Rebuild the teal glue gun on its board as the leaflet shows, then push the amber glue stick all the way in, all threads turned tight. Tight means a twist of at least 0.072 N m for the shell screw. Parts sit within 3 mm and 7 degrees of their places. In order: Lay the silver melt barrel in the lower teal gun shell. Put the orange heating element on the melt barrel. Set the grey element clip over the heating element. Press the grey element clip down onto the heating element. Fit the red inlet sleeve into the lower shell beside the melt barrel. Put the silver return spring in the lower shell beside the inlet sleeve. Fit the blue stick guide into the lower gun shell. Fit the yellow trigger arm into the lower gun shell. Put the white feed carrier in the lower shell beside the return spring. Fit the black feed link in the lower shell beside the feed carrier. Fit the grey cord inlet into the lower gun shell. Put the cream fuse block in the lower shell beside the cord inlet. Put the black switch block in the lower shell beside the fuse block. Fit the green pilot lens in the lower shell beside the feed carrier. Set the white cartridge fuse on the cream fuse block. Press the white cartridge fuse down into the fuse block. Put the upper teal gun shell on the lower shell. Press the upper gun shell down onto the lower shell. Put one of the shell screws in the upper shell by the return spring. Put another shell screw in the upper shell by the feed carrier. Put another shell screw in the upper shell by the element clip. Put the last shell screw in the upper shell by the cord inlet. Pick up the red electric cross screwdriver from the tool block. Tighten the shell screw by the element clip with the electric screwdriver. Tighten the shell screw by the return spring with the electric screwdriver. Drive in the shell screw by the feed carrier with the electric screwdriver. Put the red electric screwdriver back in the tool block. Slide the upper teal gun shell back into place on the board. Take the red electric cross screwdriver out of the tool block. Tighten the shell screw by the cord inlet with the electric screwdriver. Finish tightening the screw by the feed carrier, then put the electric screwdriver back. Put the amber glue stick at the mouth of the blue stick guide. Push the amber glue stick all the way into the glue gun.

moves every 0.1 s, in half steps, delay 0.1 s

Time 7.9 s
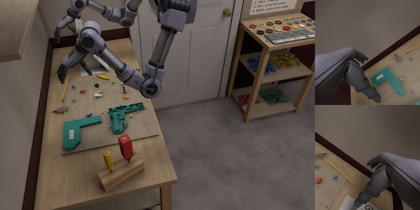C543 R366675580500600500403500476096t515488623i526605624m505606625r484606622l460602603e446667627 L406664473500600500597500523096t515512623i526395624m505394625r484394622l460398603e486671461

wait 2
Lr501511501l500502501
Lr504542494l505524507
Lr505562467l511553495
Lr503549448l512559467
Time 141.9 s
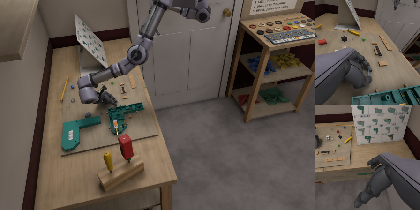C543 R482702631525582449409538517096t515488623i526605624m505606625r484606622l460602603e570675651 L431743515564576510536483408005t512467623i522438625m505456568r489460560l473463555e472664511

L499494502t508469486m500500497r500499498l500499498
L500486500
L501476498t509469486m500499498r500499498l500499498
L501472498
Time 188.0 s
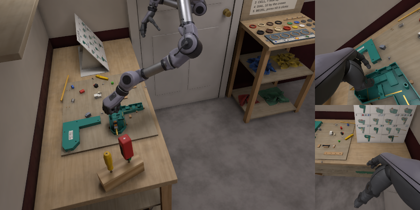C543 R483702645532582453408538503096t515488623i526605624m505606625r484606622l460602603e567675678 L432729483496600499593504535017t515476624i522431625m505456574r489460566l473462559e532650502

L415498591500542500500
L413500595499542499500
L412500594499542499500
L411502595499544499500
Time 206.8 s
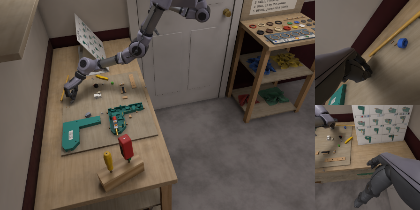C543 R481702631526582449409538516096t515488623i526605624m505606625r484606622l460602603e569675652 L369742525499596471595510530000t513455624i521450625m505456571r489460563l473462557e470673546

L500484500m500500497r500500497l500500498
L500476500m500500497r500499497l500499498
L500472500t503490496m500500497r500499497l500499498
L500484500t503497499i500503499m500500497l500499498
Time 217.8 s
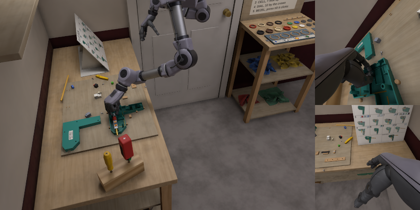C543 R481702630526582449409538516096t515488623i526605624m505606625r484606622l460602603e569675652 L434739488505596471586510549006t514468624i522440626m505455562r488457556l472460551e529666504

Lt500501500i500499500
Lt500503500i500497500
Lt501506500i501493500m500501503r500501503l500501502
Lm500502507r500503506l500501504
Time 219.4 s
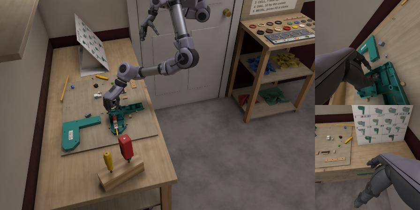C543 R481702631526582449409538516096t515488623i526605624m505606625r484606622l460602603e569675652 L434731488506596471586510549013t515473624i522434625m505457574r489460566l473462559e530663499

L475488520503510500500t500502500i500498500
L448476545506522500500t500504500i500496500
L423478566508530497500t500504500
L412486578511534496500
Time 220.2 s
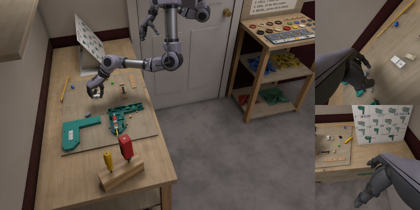C543 R481702631526582449409538516096t515488623i526605624m505606625r484606622l460602603e569675652 L406727512500598481599503515019t515477624i523430625m505457574r489460566l473462559e513674512

L402502584513538498500
L406504583511538496500
L406506583511538496500
L404508581511538499500
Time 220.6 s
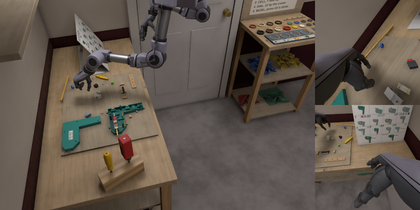C543 R481702630526582449409538516096t515488623i526605624m505606625r484606622l460602603e569675652 L385728531498599490599500487019t515477624i523430625m505457574r489460566l473462559e493678526

L404512581511538499500
L411516576510534498500
L424522564510528498500
L443524548507522498500
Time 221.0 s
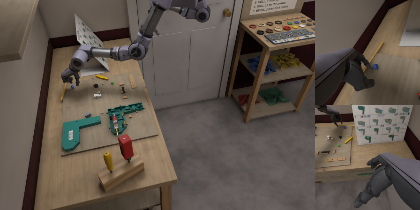C543 R481702631526582449409538516096t515488623i526605624m505606625r484606622l460602603e569675652 L365731548498600498592501461019t515477624i523430625m505457574r489460566l473462559e470673539

L471518525503512500500
L491506508502504501500
hold
L503502497
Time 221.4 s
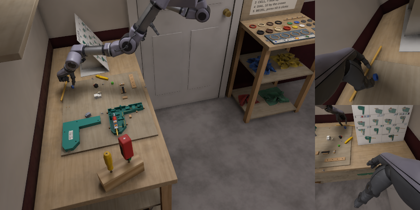C543 R481702631526582449409538516096t515488623i526605624m505606625r484606622l460602603e569675652 L359734553499600501589502454019t515477624i523430625m505457574r489460566l473462559e458666544

hold
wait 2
L501500498
hold
hold
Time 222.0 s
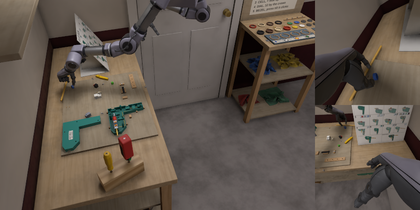C543 R481702631526582449409538516096t515488623i526605624m505606625r484606622l460602603e569675652 L359734553499600501589502454019t515477624i523430625m505457574r489460566l473462559e459666544

hold
L500514500500508500500
L500528500500514500500
L498530499
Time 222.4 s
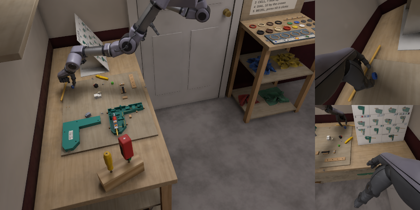C543 R481702631526582449409538516096t515488623i526605624m505606625r484606622l460602603e569675652 L360736553499600501587502450019t515477624i523430625m505457574r489460566l473462559e458666544

L499524502
L502520501
L500514500
hold
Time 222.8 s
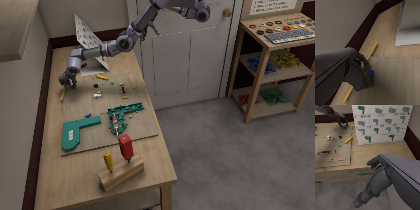C543 R481702631526582449409538516096t515488623i526605624m505606625r484606622l460602603e569675652 L360741553499600501586502448019t515477624i523430625m505457574r489460566l473462559e454663545

hold
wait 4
L499500502
hold
hold
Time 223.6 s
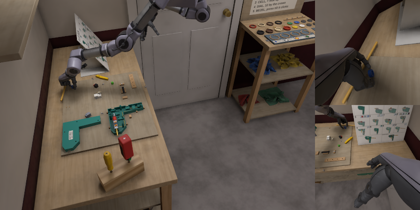C543 R481702631526582449409538516096t515488623i526605624m505606625r484606622l460602603e569675652 L359741553499600501586502448019t515477624i523430625m505457574r489460566l473462559e454663545

hold
Lt500498500i500501500
Lt500495500i499504500
Lt500495500
Lt500495500i499505500
Lt500496500i499505500
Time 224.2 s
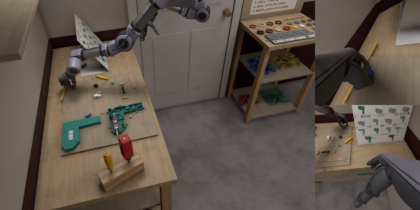C543 R481702631526582449409538516096t515488623i526605624m505606625r484606622l460602603e569675652 L359741553499600501586502448013t515473624i522433626m505457574r489460566l473462559e454663545

Lt500496500i499505500
Lt500496500i500503500
Lt501497499i500504499r500500499
L500500500t501493498i499508497m500500498r500500497l500500498
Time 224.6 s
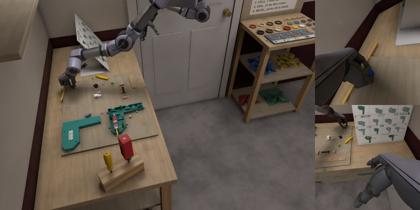C543 R481702631526582449409538516096t515488623i526605624m505606625r484606622l460602603e569675652 L359741553499600501586502448008t515470625i522436626m505457574r489460566l473462559e454663545

Lt501489497i499511496m500500497
Lt501489497m500500497r500500497l500500497
Lt502488497i499510497m500500497r500500497
Lm500500497r500500497l500500498
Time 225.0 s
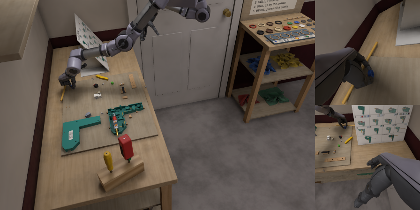C543 R481702631526582449409538516096t515488623i526605624m505606625r484606622l460602603e569675652 L359741553499600501586502448007t514470624i522438625m505457571r489460563l473462556e454663545

Lm500500497r500500497l500500498
hold
L500498500i499511496m500500497r500499497l500499498
L500492500
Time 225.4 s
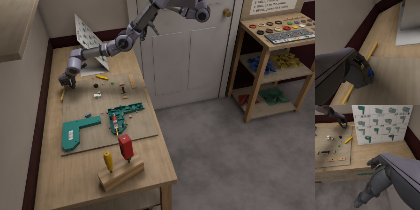C543 R481702631526582449409538516096t515488623i526605624m505606625r484606622l460602603e569675652 L359741553499600501586502448007t514469624i522438625m505457567r489460559l473462554e454663545

L500484500m500500497r500499498l500499498
L500476500
L500472500t503489497m500499498r500499499l500499498
L500482500
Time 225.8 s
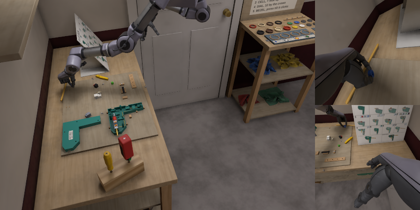C543 R481702631526582449409538516096t515488623i526605624m505606625r484606622l460602603e569675652 L359737553499600501586502448007t514469624i522438625m505457564r488458557l473461552e455664544

hold
L500500500
hold
L503498497
L523488480504490498500
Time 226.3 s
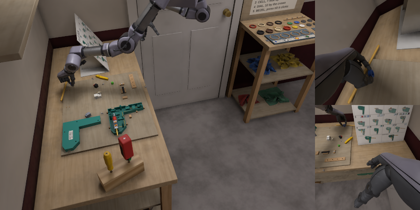C543 R481702631526582449409538516096t515488623i526605624m505606625r484606622l460602603e569675652 L359736553499600501586502448007t514469624i522438625m505456563r488458556l472460551e457665544

L551478459507480498500
L578480440508470497500
L592484429512462495500
L598490423515458495500
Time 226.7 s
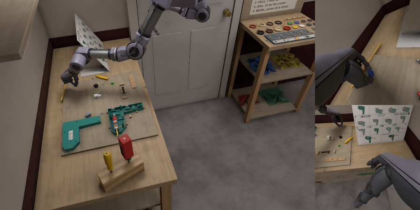C543 R481702631526582449409538516096t515488623i526605624m505606625r484606622l460602603e569675652 L369732545500600505592502461007t514469624i522438625m505456563r488458556l472460551e470672535

L602494421514458496500
L600498423514458496500
L602500421515458495500
L599502421514458496500
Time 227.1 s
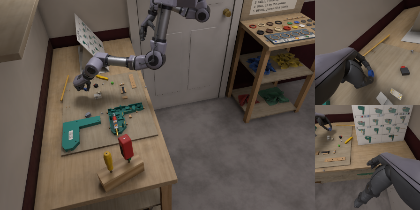C543 R481702631526582449409539516096t515488623i526605624m505606625r484606622l460602603e569675652 L390730529499599515600502491007t514469624i522438625m505456563r488458556l472460551e495674515

L596504424514460496500
L592508429514462496500
L587508429511462496500
L581510435511464496500
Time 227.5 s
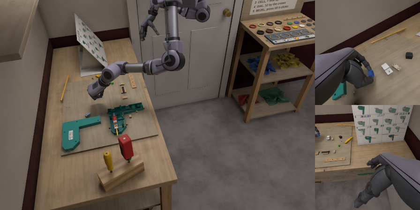C543 R481702630526582449409539516096t515488623i526605624m505606625r484606622l460602603e569675652 L411731513496597524598499521007t514469624i522438625m505456563r488458556l472460551e516663496

L582514438511466496500
L568522448510472498500
L555526457510476498500
L531518476
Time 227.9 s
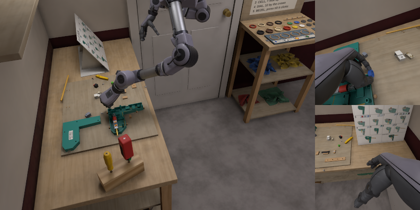C543 R481702630526582449409539516096t515488623i526605624m505606625r484606622l460602603e569675652 L428734501492595530590494544007t514469624i522438625m505456563r488458556l472460551e527651486

L509506492501496498500
hold
hold
L500508500
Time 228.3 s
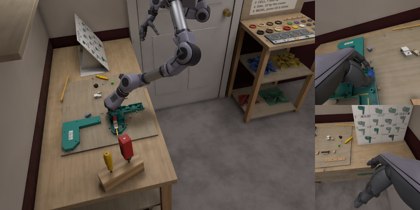C543 R481702631526582449409538516096t515488623i526605624m505606625r484606622l460602603e569675652 L432736498490594532587492549007t514469624i522438625m505456563r488458556l472460551e529649485

L498514499
L498514499
L500510497
L501506496
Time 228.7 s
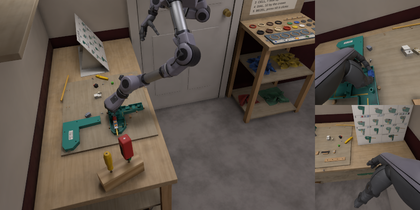C543 R481702631526582449409538516096t515488623i526605624m505606625r484606622l460602603e569675652 L432738497491594532587492549007t514469624i522438625m505456563r488458556l472460551e529651487

L502502494
L501500498493500499500
L500498503484500497500
L498500509474500494500
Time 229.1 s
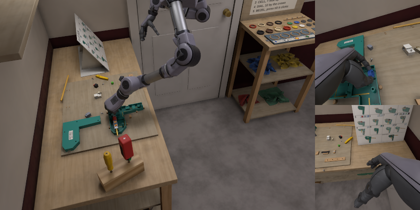C543 R481702630526582449409538516096t515488623i526605624m505606625r484606622l460602603e569675652 L432739496491595530587493549007t515469624i522438625m505456563r488458556l472460551e529652487

L497500510467500493500
L497498513468500491500
L498498509474500494500
L498498506484500497500
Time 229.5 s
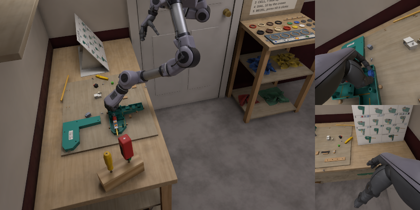C543 R481702631526582449409538516096t515488623i526605624m505606625r484606622l460602603e569675652 L432739498496599509587499550007t515469624i522438625m505456563r488458556l472460551e530659495

hold
hold
L498500499
hold
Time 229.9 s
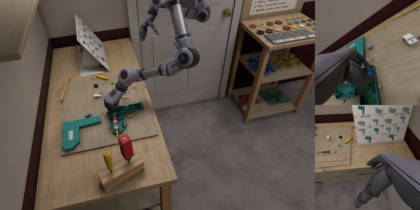C543 R481702630526582449409538516096t515488623i526605624m505606625r484606622l460602603e569675652 L431739498498600502587501550007t515469624i522438625m505456563r488458556l472460551e530662498

hold
Lt501494499i499505499
Lt500501500i500501500
Li500499500
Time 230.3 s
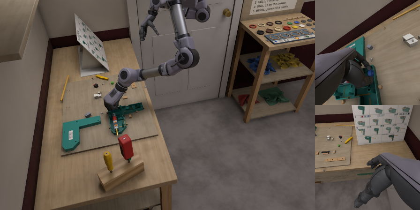C543 R481702631526582449409538516096t515488623i526605624m505606625r484606622l460602603e569675652 L431739498498600502587501550008t515470624i522437626m505456563r488458556l472460551e530662498

hold
Lt501500500i500499500
Lt500501500i500499500
Lt500504500i500496500
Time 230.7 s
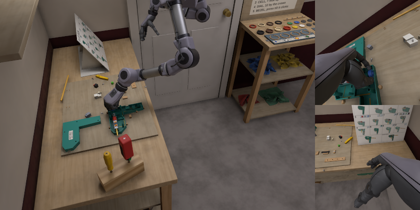C543 R481702631526582449409538516096t515488623i526605624m505606625r484606622l460602603e569675652 L431739498498600502587501550010t515471625i522436626m505456563r488458556l472460551e530662498

hold
Li500498500m500501504r500501503l500501503
Lm500500506r500502506l500502505
Lm500500506r500502506l500502505
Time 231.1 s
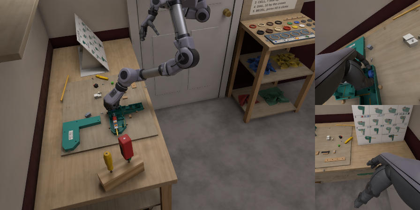C543 R481702631526582449409538516096t515488623i526605624m505606625r484606622l460602603e569675652 L431739498498600502587501550015t514475624i522432626m505457565r488458558l473461553e530662498

Lm500500506r500501505l500501505
L500496500m500500505r500500504
L500486500
L500474500i500499500m500500502l500500501
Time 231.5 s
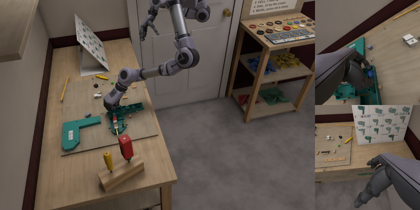C543 R481702631526582449409538516096t515488623i526605624m505606625r484606622l460602603e569675652 L431738498498600502587501550015t514475624i522433626m505457573r489460565l473463558e530662498

L501462498
L501468498
L500484500
hold
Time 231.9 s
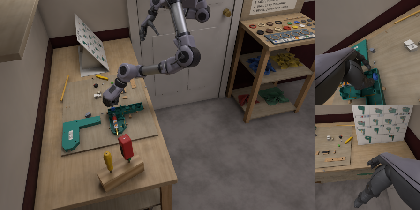C543 R481702630526582449409538516096t515488623i526605624m505606625r484606622l460602603e569675652 L431731498497600502587501550016t514475624i522432626m505457574r489460565l473463559e530657492

L500500500
hold
Lt500501500i500498501m500500501
Lt500509501i501489502m500499511
Lt500522502i502476502m500488533
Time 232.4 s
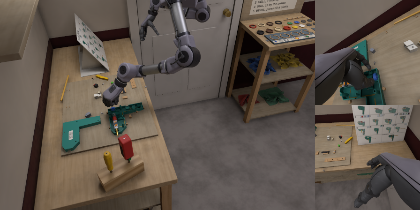C543 R481702631526582449409538516096t515488623i526605624m505606625r484606622l460602603e569675652 L431731498498600502587501550016t514475624i522431626m505457574r489460565l473463559e530657492

Lt501531499i503471498m500458546
Lt501527497i502476496m500445535r500500501
Lm500452515
Lm500474502
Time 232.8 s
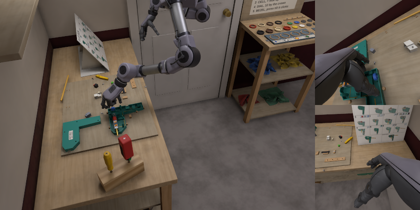C543 R481702631526582449409538516096t515488623i526605624m505606625r484606622l460602603e569675652 L431731498498600502587501550080t515505625i525401627m505419623r489460566l473463559e530657492

Lm500490500
hold
Lt500497501m500501500
L495492515500514500500t500492501i500504501m500504500
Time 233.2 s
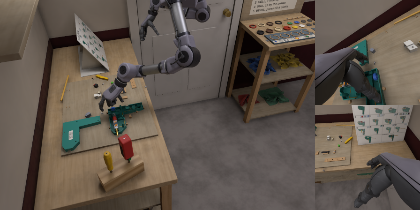C543 R481702631526582449409538516096t515488623i526605624m505606625r484606622l460602603e569675652 L431731498498600502587501550096t515512623i526394624m505394625r489460566l473463559e530657492

L486482538500536500500t500489501i499507501m500507500
L479480553500550500500t500489500i499509501m500509500
L475486560499556502500t500490500i499509500m500510500
L475490563499560502500t500490500i499510500m500511500
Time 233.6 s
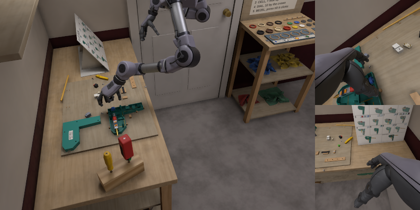C543 R481702630526582449409538516096t515488623i526605624m505606625r484606622l460602603e569675652 L429729505498600502595501530084t515500624i525402626m505401625r489460566l473463559e529656491

L478494560500558500500t500489500i499510500m500511500
L477496554500554500500t500489500i499510500m500511500
L477498554500554500500t500489500i499510500m500511500
L479498556500554500500t500490500i499511500m500511500
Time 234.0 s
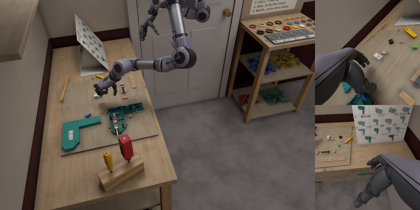C543 R481702630526582449409538516096t515488623i526605624m505606625r484606622l460602603e569675652 L424727517499600502599501488057t515487624i524415626m505415625r489460566l473463559e525659493

L480498554500552500500t500491500i499511500m500511500
L479500556500554500500t500501500i500501500m500501500
L478502557500556500500t500496499i500503499m500503499r500500498l500500499
L475502560499558502500t499500500i500504500m500502500r500501500l500500501
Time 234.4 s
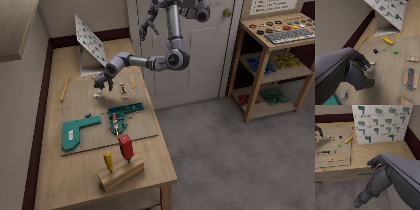C543 R481702630526582449409538516096t515488623i526605624m505606625r484606622l460602603e569675652 L419727530500600502587501450035t515477625i523427626m505427625r489460566l473463559e517664497

L475502563499562502500t499500500i500501500m500501500l500500501
L475502563500562500500t500496500i500503500m500502500r500500499l500499500
L475502563500562500500t500499500r500499500l500499500
L475504563500562500500t500499500i500502500m500501500l500501500
